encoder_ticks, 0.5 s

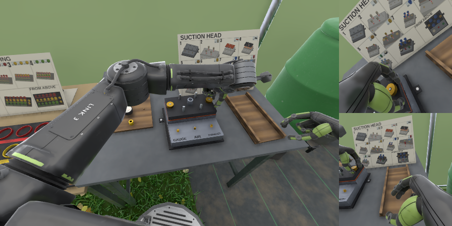R joints 2 61 12 98 -76 66 -171, 446 -351 104, -4 72 -70, 100 8 2, 37, tips 15 21 124, 23 73 125, 7 73 125, -10 40 66, -21 39 59. L joints 90 -7 -92 68 54 -92 95, 552 -97 102, 0 1 -100, -94 -34 0, 35, tips 15 -23 124, 24 -70 125, 6 -78 127, -10 -41 66, -21 -39 60. Torso joints 368. Base. Head 10 49. Camera 100 12 514, 64 12 -76, 18 -98 0
2067,2743,2183,3167,1179,2796,107,37,15,21,124,23,73,125,7,73,125,-10,40,66,-21,39,59,3074,1966,1004,2824,2658,998,3126,35,15,-23,124,24,-70,125,6,-78,127,-10,-41,66,-21,-39,60,368,0,0,2048,2166,2604

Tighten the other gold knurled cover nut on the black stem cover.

2070,2745,2179,3172,1176,2794,112,37,15,21,124,23,73,125,7,73,125,-10,40,66,-22,39,59,3068,2044,1014,2868,2649,1016,3095,32,15,-23,124,24,-69,125,7,-70,125,-10,-41,65,-21,-39,60,368,0,0,2047,2165,2604
